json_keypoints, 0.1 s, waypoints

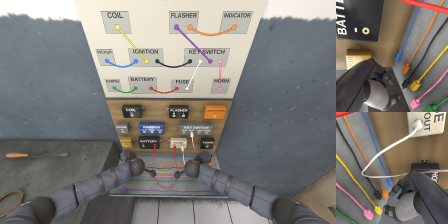R 539 -217 49, 1 -64 -77, 100 2 0, 10, tips 15 29 125, 15 64 126, 7 44 74, -10 41 66, -21 39 59. L 550 234 48, 2 63 -77, -100 5 1, 9, tips 15 -29 124, 15 -65 125, 6 -43 74, -10 -40 66, -22 -39 59. Base. Head 0 39. Camera 138 -1 742, 78 -1 -62, -1 -100 0
{"right": {"points": [537.7, -140.3, 140.5, 523.7, -217.7, 48.6, 553.6, -217.2, 48.6], "thumb": [15.2, 29.2, 124.8], "index": [15.2, 64.2, 125.8], "middle": [6.7, 44.0, 74.3], "ring": [-9.8, 40.5, 65.7], "little": [-21.4, 39.2, 59.4]}, "left": {"points": [547.4, 158.5, 140.9, 535.7, 235.1, 48.1, 565.0, 233.8, 48.0], "thumb": [15.3, -29.5, 124.4], "index": [15.5, -64.5, 125.0], "middle": [6.1, -43.2, 74.3], "ring": [-10.0, -40.3, 65.6], "little": [-21.7, -38.8, 59.4]}, "base": [0.0, 0.0, 0.000], "head": [-0.008, 0.672]}

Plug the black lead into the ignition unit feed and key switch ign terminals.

{"right": {"points": [547.2, -140.3, 140.2, 531.4, -217.7, 48.5, 562.0, -217.8, 48.5], "thumb": [15.1, 29.3, 124.8], "index": [15.1, 64.0, 125.8], "middle": [6.6, 44.0, 74.5], "ring": [-9.8, 40.5, 65.9], "little": [-21.2, 39.2, 59.4]}, "left": {"points": [556.7, 157.1, 140.6, 543.8, 234.3, 48.6, 572.2, 233.8, 48.6], "thumb": [15.2, -29.6, 124.4], "index": [15.3, -64.3, 125.0], "middle": [5.7, -43.5, 73.9], "ring": [-10.1, -39.3, 64.8], "little": [-20.8, -39.5, 59.6]}, "base": [-0.1, 0.0, 0.000]}
